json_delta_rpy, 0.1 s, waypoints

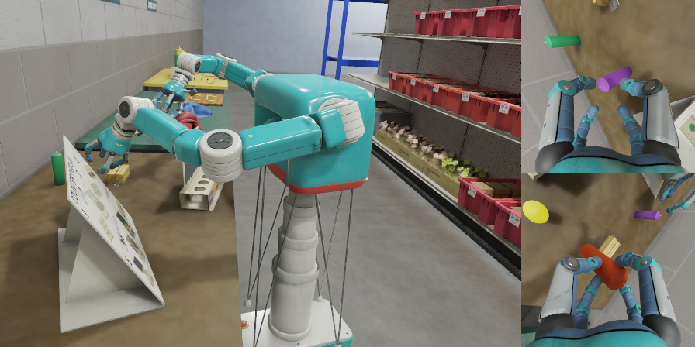R 434 -279 220, 49 34 -81, 87 -26 42, 29, tips 0 -21 122, 23 0 122, 0 22 123, -20 0 122. L 629 -22 144, 47 -42 -78, -88 -15 -45, 47, tips 0 30 123, 31 0 123, 0 -30 123, -30 0 123. Base. Camera 553 1113 523, -31 -88 -35, -95 32 5

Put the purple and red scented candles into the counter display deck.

{"right": {"position": {"x": 0.2, "y": -0.1, "z": 0.3}, "rotation": {"roll": 0.1, "pitch": 0.1, "yaw": -0.3}, "grip": 0.12, "thumb": {"thumb_x": 0.0, "thumb_y": 12.8, "thumb_z": -6.0}, "index": {"index_x": -21.8, "index_y": 1.0, "index_z": -9.9}, "middle": {"middle_x": -2.0, "middle_y": -23.0, "middle_z": -12.0}, "ring": {"ring_x": 20.7, "ring_y": 1.0, "ring_z": -11.7}}, "left": {"position": {"x": 31.7, "y": -14.7, "z": -14.1}, "grip": 0.38, "thumb": {"thumb_x": 0.0, "thumb_y": -0.1, "thumb_z": 0.6}, "index": {"index_x": 0.3, "index_y": 0.0, "index_z": 0.1}, "middle": {"middle_x": 0.0, "middle_y": -0.9, "middle_z": 0.4}, "ring": {"ring_x": -0.9, "ring_y": 0.0, "ring_z": 0.4}}, "base": {"forward": -0.1, "left": 0.0, "turn_left": 0.0}}
